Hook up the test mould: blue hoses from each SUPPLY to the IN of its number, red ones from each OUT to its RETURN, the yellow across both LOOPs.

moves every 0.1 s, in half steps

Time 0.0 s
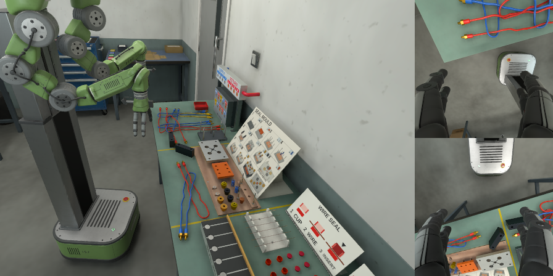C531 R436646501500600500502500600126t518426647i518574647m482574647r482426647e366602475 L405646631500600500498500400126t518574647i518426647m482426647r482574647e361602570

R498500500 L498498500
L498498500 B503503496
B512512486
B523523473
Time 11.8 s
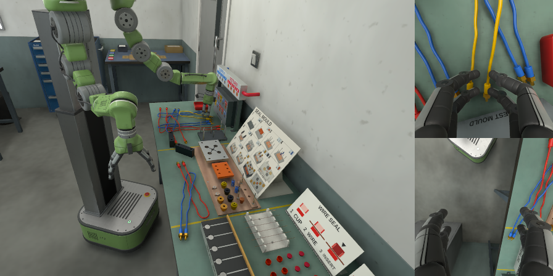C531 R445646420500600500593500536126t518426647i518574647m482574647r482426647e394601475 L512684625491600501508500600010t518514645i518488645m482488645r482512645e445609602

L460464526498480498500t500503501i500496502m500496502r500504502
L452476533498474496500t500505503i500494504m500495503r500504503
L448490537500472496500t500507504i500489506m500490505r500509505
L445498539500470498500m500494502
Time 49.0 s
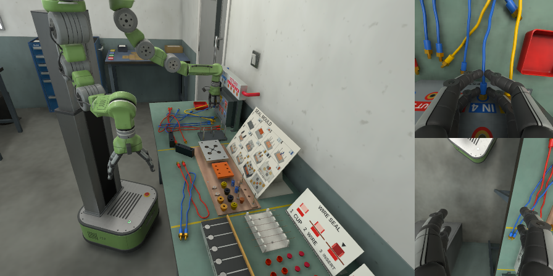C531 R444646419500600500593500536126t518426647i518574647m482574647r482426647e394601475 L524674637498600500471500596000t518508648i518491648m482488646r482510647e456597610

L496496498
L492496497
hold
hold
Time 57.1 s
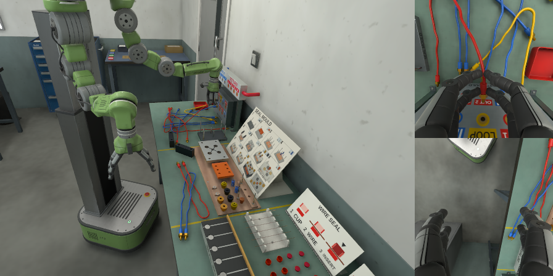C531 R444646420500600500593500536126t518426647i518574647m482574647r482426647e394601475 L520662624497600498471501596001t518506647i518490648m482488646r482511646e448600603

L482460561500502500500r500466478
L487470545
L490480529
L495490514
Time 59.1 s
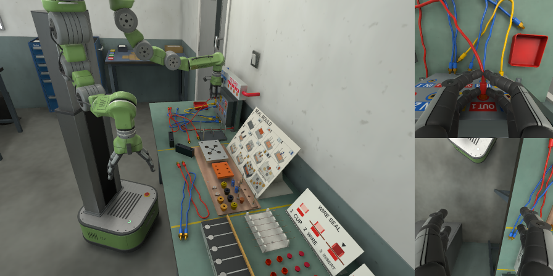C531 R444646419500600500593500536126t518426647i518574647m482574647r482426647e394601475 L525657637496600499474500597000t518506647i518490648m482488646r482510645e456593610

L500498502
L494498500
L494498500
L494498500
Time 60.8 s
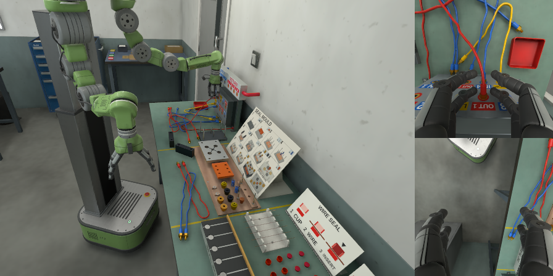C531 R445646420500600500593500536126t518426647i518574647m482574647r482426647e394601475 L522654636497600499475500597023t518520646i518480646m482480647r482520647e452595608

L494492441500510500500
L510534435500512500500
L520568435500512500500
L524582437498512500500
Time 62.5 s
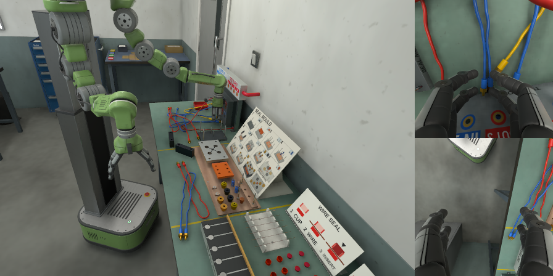C531 R444646420500600500593500536126t518426647i518574647m482574647r482426647e394601475 L529684608498600500495500600017t518517647i518483647m482483647r482516647e457600597

L496522498500506498500t500495500i500505500m500505500r500495500
L497512490500514498500t500495500i500505500m500505500r500495500
L495508482500524500500t500497499i500504499m500504499r500498500
L497504480500528502500t500490495i500516493m500516493r500488495
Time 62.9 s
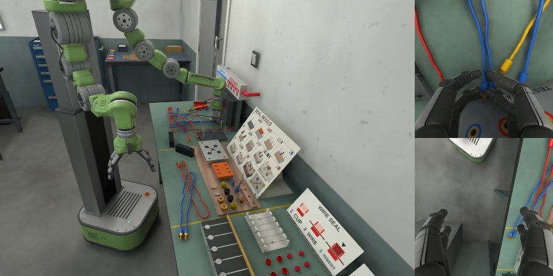C531 R444646420500600500593500536126t518426647i518574647m482574647r482426647e394601475 L529687606498600500506500600006t518511646i518489647m482488647r482510646e457601596

L499500482500524502500t500494497i500510495m500510495r500492496
L499498490500514500500t500497499i500505498m500505498r500495498
L496500496t500502501i500498501m500500501r500499500
Lm500499501
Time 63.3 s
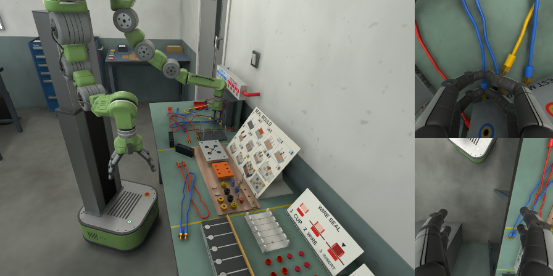C531 R445646420500600500593500536126t518426647i518574647m482574647r482426647e394601475 L529687604498600501518500598000t518508645i518494644m482494644r482508645e457601595

hold
Lt500498499i500503499m500503498r500495498
hold
Lt500499500i500500499m500501499r500498499
Lt500506501i500493501m500494501r500504500
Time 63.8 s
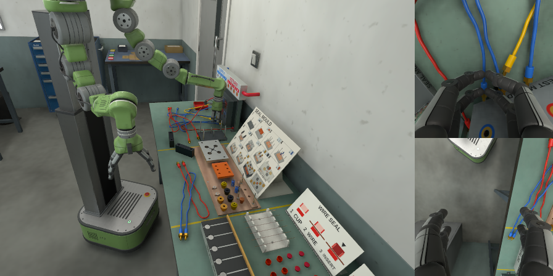C531 R444646420500600500593500536126t518426647i518574647m482574647r482426647e394601475 L529687604498600501518500598000t518508645i518494644m482493644r482509645e457601595

Lt500510502i500488502m500489502r500509501
Lt500510502i500488503m500488503r500511502
Lm500492502r500510502
Li500496501r500505501
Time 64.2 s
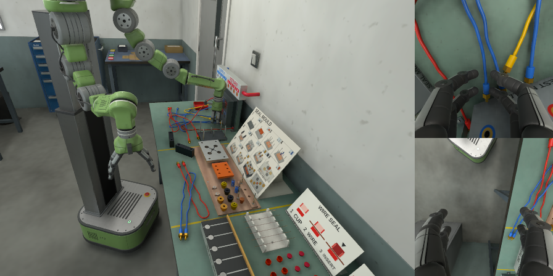C531 R444646420500600500593500536126t518426647i518574647m482574647r482426647e394601475 L529687604498600500518500598020t518519647i518482647m482482647r482519647e457601595

Lr500501500
hold
L498498498500492502500
L500498498500482504500
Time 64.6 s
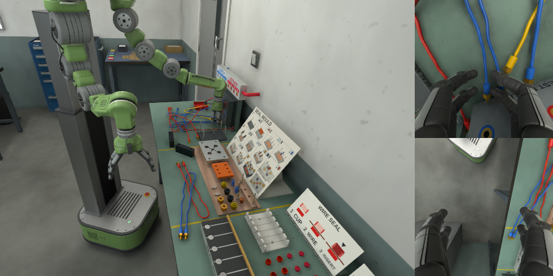C531 R444646420500600500593500536126t518426647i518574647m482574647r482426647e394601475 L529687603497600500514500599022t518519647i518481647m482481647r482519647e458600595

L500502498500482504500
L498510498500488502500
L496514498500494502500
L498514500
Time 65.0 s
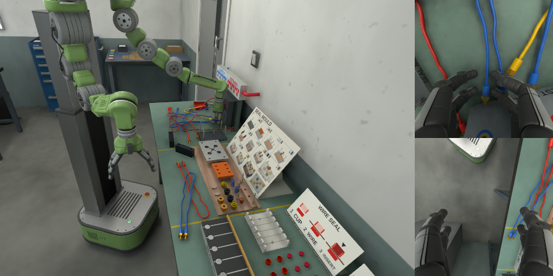C531 R445646420500600500593500536126t518426647i518574647m482574647r482426647e394601475 L529689603495600500506500600022t518519647i518481647m482482647r482519647e461598595

L496512502m500499500
hold
hold
hold
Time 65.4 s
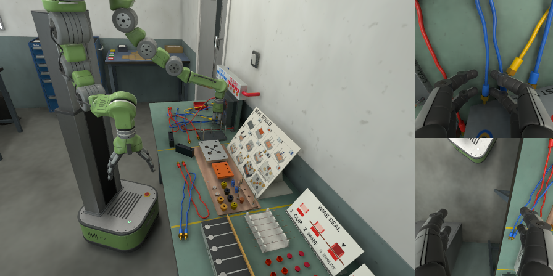C531 R444646419500600500593500536126t518426647i518574647m482574647r482426647e394601475 L530689603496600500506500600022t518519647i518481647m482482646r482518646e462597595

Lm500498501r500502501
Lt500495500i500505500m500503501r500497501
Lt500494500m500504501
Lt500494500i500505500r500496501
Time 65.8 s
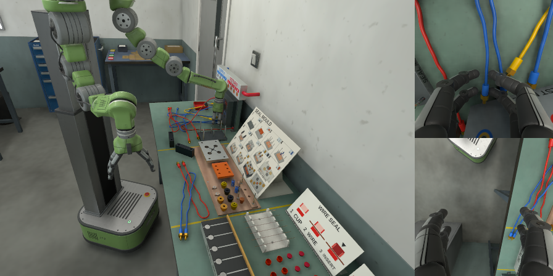C531 R444646419500600500593500536126t518426647i518574647m482574647r482426647e394601475 L530689603496600500506500600014t518514647i518485647m482482647r482517647e462597595

Lt500494500i500506500m500505500r500495500
Lt500494500i500506500m500506500r500494500
Lt500494500i500506500m500506500
Lt500494500i500506500r500495500
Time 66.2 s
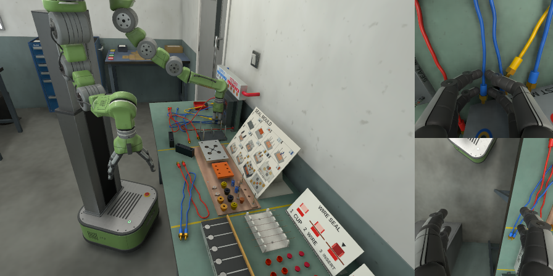C531 R444646419500600500593500536126t518426647i518574647m482574647r482426647e394601475 L530689603496600500506500600002t518508647i518490647m482485647r482514647e462597595

Lt500494500i500506500m500506500r500495500
Lt500493499i500507499r500494500
Lt500492499i500509499m500501500r500499500
Lt500492496i500510495m500507497r500493497
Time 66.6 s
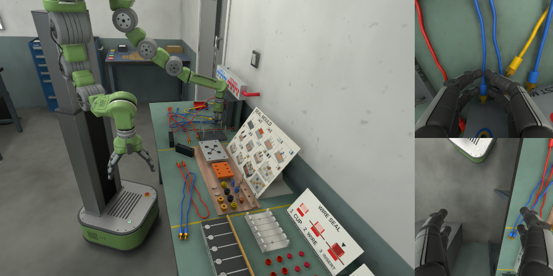C531 R444646419500600500593500536126t518426647i518574647m482574647r482426647e394601475 L530689603496600500506500600001t518507649i518490649m482486648r482513647e462597595

Lt500481490i500525487m500523490r500478490
Lt500471482i500538475m500535479r500465479
Lt500468480i500543470m500539475r500461475
L492506499r500462476
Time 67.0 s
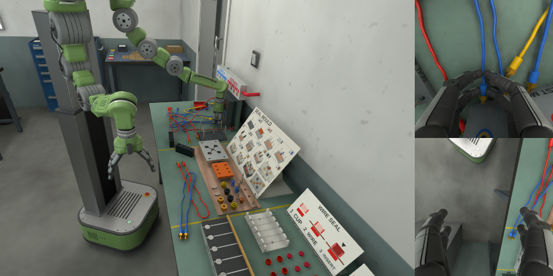C531 R444646419500600500593500536126t518426647i518574647m482574647r482426647e394601475 L530689603495600500506500600000t518507648i518490648m482488646r482511646e462597595

L492490499m500538476
L494474500500500500500
L500462500500500498500
L498468500
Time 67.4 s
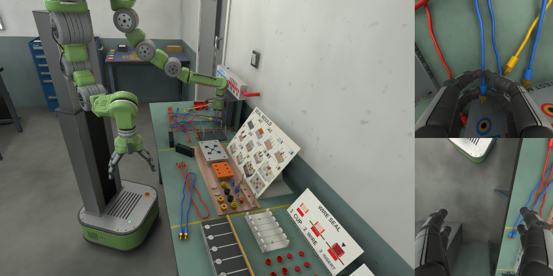C531 R445646420500600500593500536126t518426647i518574647m482574647r482426647e394601475 L530684603495600500506500600000t518507648i518491648m482488646r482511646e459599595

L498482500
hold
hold
hold
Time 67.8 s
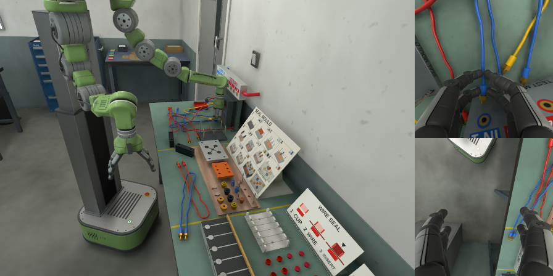C531 R444646420500600500593500536126t518426647i518574647m482574647r482426647e394601475 L530682603495600500506500600000t518507648i518491648m482488646r482511646e459598595

hold
Le496508502
L490496499
L478488495
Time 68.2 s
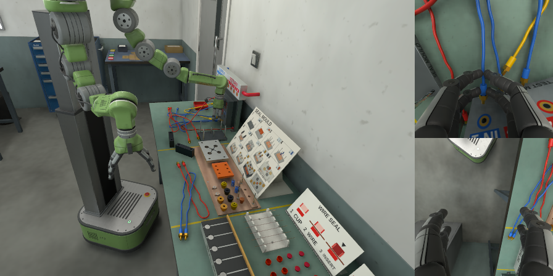C531 R445646420500600500593500536126t518426647i518574647m482574647r482426647e394601475 L529682603495600500506500600000t518507648i518491648m482488646r482511646e458600595

L468476502500498500500
L468458524500492500500
L473444544500490500500
L478436555500488500500
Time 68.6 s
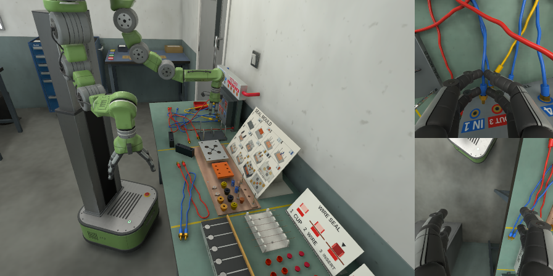C531 R444646420500600500593500536126t518426647i518574647m482574647r482426647e394601475 L523672609496600500500500600000t518507648i518491648m482488646r482511646e450603596

L480434559500486500500
L480434561500488500500
L482434561500488500500
L482432559500486500500
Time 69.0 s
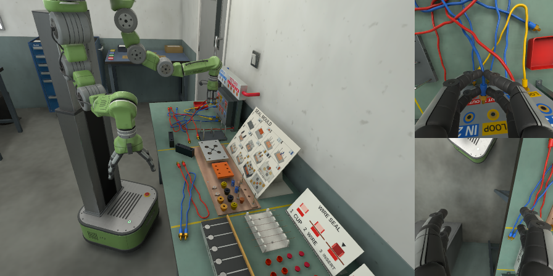C531 R444646420500600500593500536126t518426647i518574647m482574647r482426647e394601475 L519658622497600499490501599000t518506648i518491648m482489646r482511646e447601601

L480440563500486502500
L479460573500486502500
L479482581500484500500
L481504579500484500500
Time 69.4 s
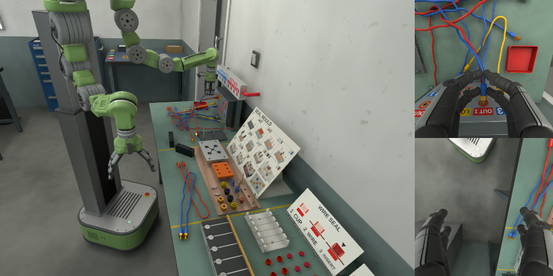C531 R444646420500600500593500536126t518426647i518574647m482574647r482426647e394601475 L515651638497600498478501598000t518506648i518490648m482489646r482511646e446597607

L486518567502486500500
L491520548502490500500
L494512528
hold
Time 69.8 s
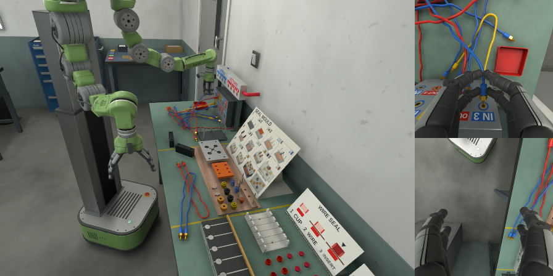C531 R445646420500600500593500536126t518426647i518574647m482574647r482426647e394601475 L513655647497600498472501596000t518506648i518490648m482489646r482511646e447597612

hold
L498498500
hold
L502500502
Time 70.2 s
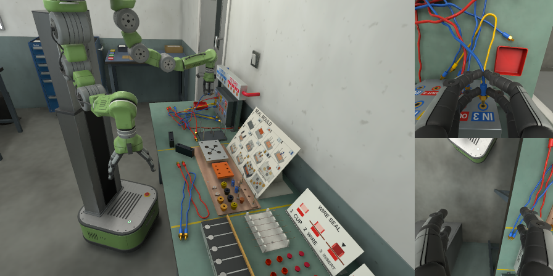C531 R444646420500600500593500536126t518426647i518574647m482574647r482426647e394601475 L513655647497600499472500596000t518506648i518491648m482489646r482511646e447597612

L512504505
L518508507
L520510507
L518508505
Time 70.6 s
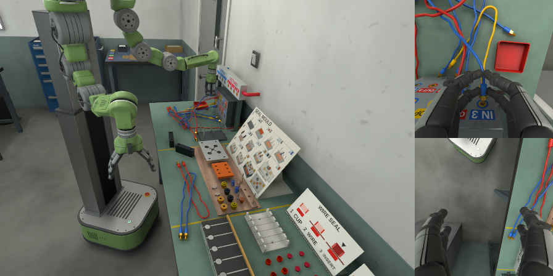C531 R445646420500600500593500536126t518426647i518574647m482574647r482426647e394601475 L517657649497600499472500596000t518506648i518491648m482489646r482511646e450596614

L514500503
L514496505
L516496505
L518496505
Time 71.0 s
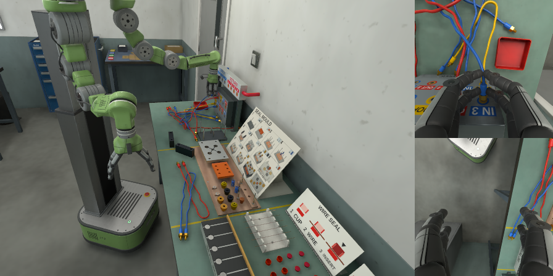C531 R444646419500600500593500536126t518426647i518574647m482574647r482426647e394601475 L520658649496600499473500596000t518506648i518491648m482488646r482511646e453594615

L520496507
L522496507
hold
hold
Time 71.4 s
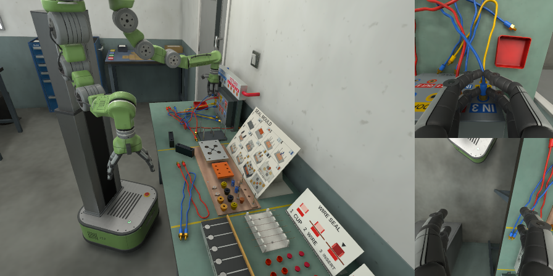C531 R444646419500600500593500536126t518426647i518574647m482574647r482426647e394601475 L521657649496600499473500596000t518506648i518491648m482488646r482511646e455592616

hold
hold
L508498505
L502498502
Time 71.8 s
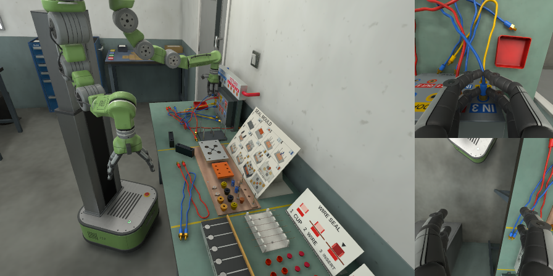C531 R444646419500600500593500536126t518426647i518574647m482574647r482426647e394601475 L521657649496600499473500596000t518506648i518491648m482488646r482511646e455592616

L498498500
L494498500
L494498500
L494498500
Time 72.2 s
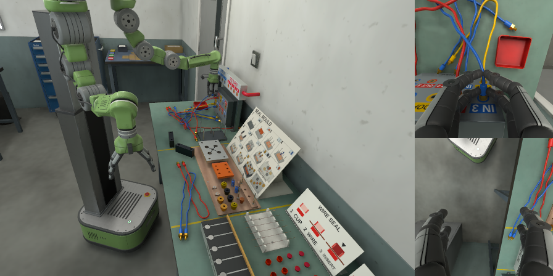C531 R445646420500600500593500536126t518426647i518574647m482574647r482426647e394601475 L520657649497600499473500596000t518506648i518491648m482488646r482511646e453594615

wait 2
L496498500t500473483i500539474m500534479r500466479
L498498500t500488491i500521487m500519490r500482490
Lt500507497i500499496m500500498r500501498
L498498500t500513498i500490498m500493500r500508500
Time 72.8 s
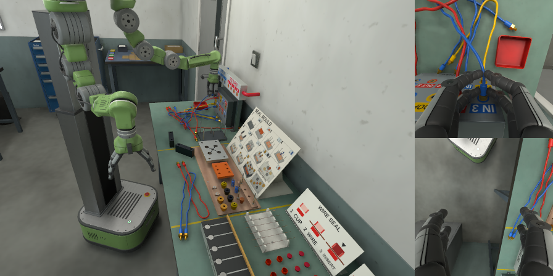C531 R444646420500600500593500536126t518426647i518574647m482574647r482426647e394601475 L520657649497600499473500596002t519508646i518490646m482487646r482512646e453593615

Lt500514500i500488500m500492501r500509501
Li500488501m500492501r500509501
Lt500503501i500495501m500496501r500504501
L494494498i500499500m500499500r500501500
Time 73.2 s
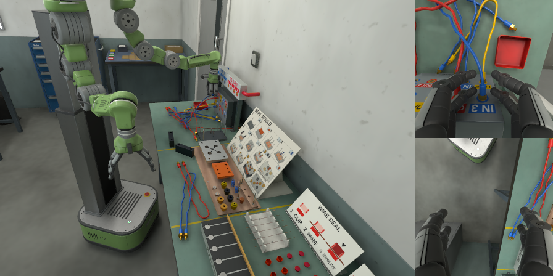C531 R444646420500600500593500536126t518426647i518574647m482574647r482426647e394601475 L520657649497600499473500596025t518520647i518479647m482479647r482521647e453593615

L484482495i500502500m500501500r500499500
L479472485500502498500
L484470461500508498500r500499500
L496478434500514500500
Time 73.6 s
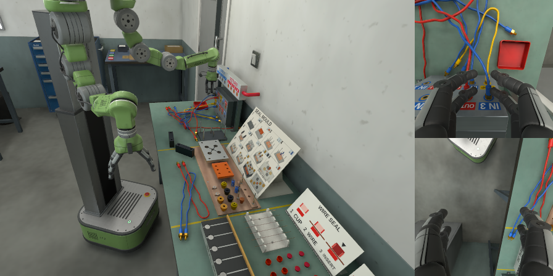C531 R444646420500600500593500536126t518426647i518574647m482574647r482426647e394601475 L518652643498600499477500597023t518520647i518481646m482480647r482520647e449595612

L514492413500518500500
L522514407500522500500
L523546419498520500500
L518572435498516498500
